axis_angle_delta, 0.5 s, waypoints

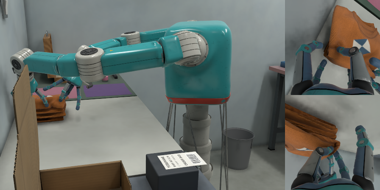R 556 186 96, 41 40 -82, -19 92 36, 0, tips 0 -5 123, 76 0 122, 0 9 124, -83 0 119. L 678 242 95, 25 -40 -88, 11 -89 44, 41, tips 0 23 123, 40 0 123, 0 -31 123, -75 0 122. Base. Camera -21 1344 484, 19 -94 -28, -98 -20 0

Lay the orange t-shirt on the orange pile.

right position: -0.3 0.5 0.0; rotation: 0.85 0.52 -0.02 1.8; gripper: 4.7; thumb: 0.0 -2.7 0.0; index: 2.1 0.0 -1.3; middle: 0.0 2.3 -0.2; ring: -1.3 0.0 -1.0
left position: -0.2 0.4 0.1; rotation: 0.21 -0.97 0.15 0.5; thumb: 0.0 0.0 0.0; index: 0.1 0.0 0.0; middle: 0.0 0.0 0.0; ring: -0.1 0.0 0.0
base: 0.0 0.0 0.0
